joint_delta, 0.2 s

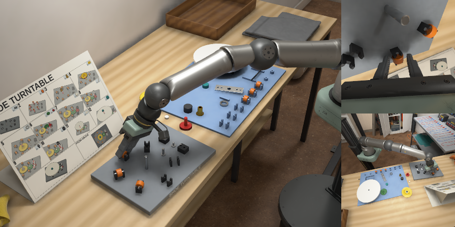R joints 20 75 37 34 -46 48 70, 868 -164 46, 50 -13 -86, 81 43 40, 36. Torso joints 465. Base. Camera 1254 827 1003, -39 -69 -61, -87 50 -1

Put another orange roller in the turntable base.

R507474501517508512500500 B500500500
